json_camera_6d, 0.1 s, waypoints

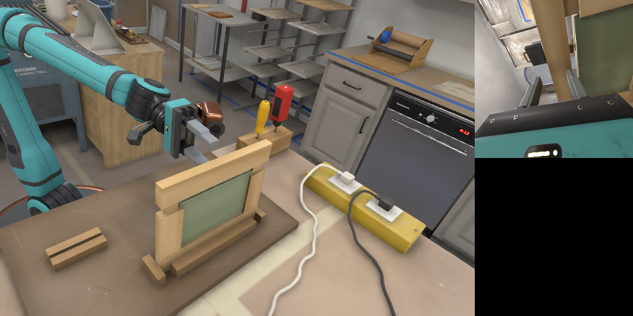R -54 -8 604, 66 53 -53, -17 79 59, 48. Camera 584, 15 -81 -57
{"arm": {"position": [-0.054, -0.008, 0.604], "rotation": [-0.733, 0.297, -0.612, -0.170, 0.791, 0.588], "gripper": 0.048}}

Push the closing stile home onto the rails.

{"arm": {"position": [-0.037, -0.039, 0.571], "rotation": [-0.728, 0.301, -0.616, -0.217, 0.751, 0.624], "gripper": 0.008}}
